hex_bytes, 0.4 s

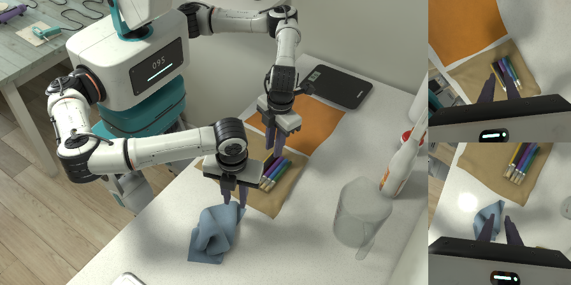R 32 824 558, 5 99 8, 95 -3 -32, 29. L 151 856 756, 0 100 1, 55 1 -84, 26. Base. Camera 1837, -2 74 68, 100 3 0

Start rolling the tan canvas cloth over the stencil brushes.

6E09F4816805803AE8C5178A9C384E80C80450ACCE800800800
